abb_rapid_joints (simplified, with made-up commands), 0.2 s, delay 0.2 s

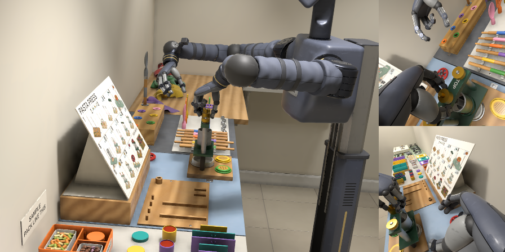R joints 63 65 -59 90 127 -69 -9, 503 -242 1057, -42 53 -73, 78 62 0, 62, tips 14 8 124, 24 85 125, 6 85 125, -10 40 66, -22 39 60. L joints 97 17 -98 121 57 -67 73, 408 -75 1018, -1 0 -100, -77 64 1, 33, tips 15 -23 125, 24 -71 126, 6 -71 125, -10 -40 66, -21 -39 60. Torso joints 725. Base. Camera 717 1595 1521, -14 -94 -31, -99 13 6
T_ROB_R: MoveAbsJ [63.1,64.6,-59.4,89.7,126.9,-69.1,-9.1], v10, fine, tool0;
T_ROB_R: g_MoveTo 62.1;
T_ROB_R: Set_thumb [14.5,7.9,124.5];
T_ROB_R: Set_index [24.1,84.7,125.4];
T_ROB_R: Set_middle [6.1,85.1,125.4];
T_ROB_R: Set_ring [-10.1,40.3,65.7];
T_ROB_R: Set_little [-21.6,39.5,59.5];
T_ROB_L: MoveAbsJ [96.7,17.4,-98.3,121.1,57.2,-67.0,73.0], v10, fine, tool0;
T_ROB_L: g_MoveTo 32.9;
T_ROB_L: Set_thumb [15.1,-22.9,124.7];
T_ROB_L: Set_index [23.8,-70.7,125.8];
T_ROB_L: Set_middle [6.2,-70.9,125.4];
T_ROB_L: Set_ring [-9.9,-40.2,66.5];
T_ROB_L: Set_little [-21.4,-39.0,60.0];
Set_torso [724.6];
Set_base [0.0,0.0,0.0];

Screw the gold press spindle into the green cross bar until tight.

T_ROB_R: MoveAbsJ [63.2,64.5,-59.5,89.8,126.8,-69.0,-8.9], v10, fine, tool0;
T_ROB_R: Set_thumb [14.5,7.5,124.5];
T_ROB_R: Set_index [24.0,84.9,125.4];
T_ROB_R: Set_middle [6.1,85.3,125.4];
T_ROB_R: Set_ring [-10.1,40.4,65.5];
T_ROB_R: Set_little [-21.1,39.5,59.3];
T_ROB_L: MoveAbsJ [95.4,6.1,-96.3,117.9,56.9,-93.9,107.6], v300, fine, tool0;
T_ROB_L: g_MoveTo 33.2;
T_ROB_L: Set_thumb [15.3,-22.7,124.2];
T_ROB_L: Set_index [23.6,-71.3,125.6];
T_ROB_L: Set_middle [6.1,-71.3,125.2];
T_ROB_L: Set_ring [-9.9,-40.2,66.6];
T_ROB_L: Set_little [-21.0,-39.0,59.5];
